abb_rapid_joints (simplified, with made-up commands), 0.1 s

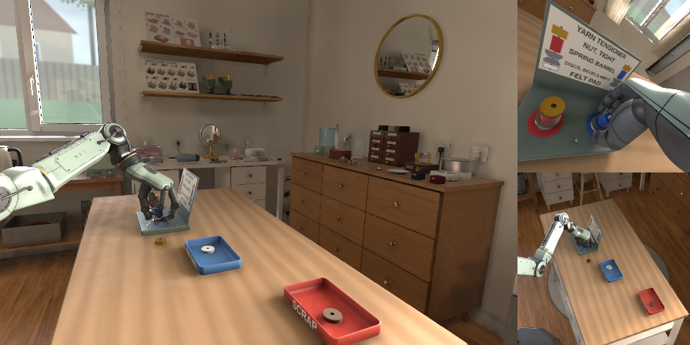R joints -70 32 80 -35 -97 61, 399 563 46, 0 0 -100, 100 0 0, 40, tips 19 26 149, 31 86 150, 8 85 150, -13 50 73. Torso joints 591. Base. Camera 698 -331 345, 0 98 -18, 100 0 2
MoveAbsJ [-70.2,32.1,80.3,-34.7,-96.8,61.4], v10, fine, tool0;
g_MoveTo 40.1;
Set_thumb [18.9,26.3,148.7];
Set_index [31.0,85.8,150.3];
Set_middle [7.8,85.1,149.9];
Set_ring [-13.4,49.5,72.5];
Set_torso [591.2];
Set_base [0.0,0.0,0.0];

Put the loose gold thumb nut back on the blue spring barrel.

MoveAbsJ [-70.2,32.3,80.8,-34.8,-97.5,60.9], v20, fine, tool0;
g_MoveTo 40.7;
Set_thumb [19.0,26.3,148.7];
Set_index [31.0,86.3,150.3];
Set_middle [7.7,85.5,149.9];
Set_ring [-13.4,48.0,78.4];
